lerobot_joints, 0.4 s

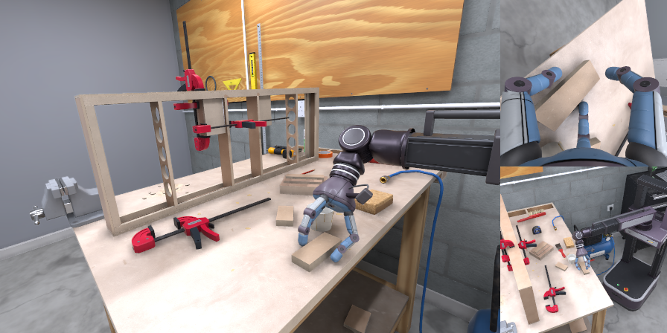R joints 25 94 99 42 -87 -26, 708 -121 31, 33 58 -74, 94 -11 34, 75, tips 0 -45 146, 39 23 146, -40 23 146. Torso joints 614. Camera 666 335 330, 34 -90 -27, -94 -34 -7
{"j1.pos": 24.7, "j2.pos": 94.0, "j3.pos": 99.4, "j4.pos": 42.1, "j5.pos": -86.5, "j6.pos": -26.2, "grip.pos": 52, "thumb_x.pos": 0.0, "thumb_y.pos": -45.0, "thumb_z.pos": 146.4, "index_x.pos": 39.0, "index_y.pos": 22.7, "index_z.pos": 146.3, "middle_x.pos": -39.5, "middle_y.pos": 22.8, "middle_z.pos": 146.4, "t1.pos": 613.7}

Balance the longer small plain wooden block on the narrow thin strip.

{"j1.pos": 24.6, "j2.pos": 94.1, "j3.pos": 99.5, "j4.pos": 41.5, "j5.pos": -86.6, "j6.pos": -26.1, "grip.pos": 40, "thumb_x.pos": 0.0, "thumb_y.pos": -34.0, "thumb_z.pos": 146.4, "index_x.pos": 30.0, "index_y.pos": 16.7, "index_z.pos": 146.3, "middle_x.pos": -29.5, "middle_y.pos": 16.8, "middle_z.pos": 146.4, "t1.pos": 613.7}
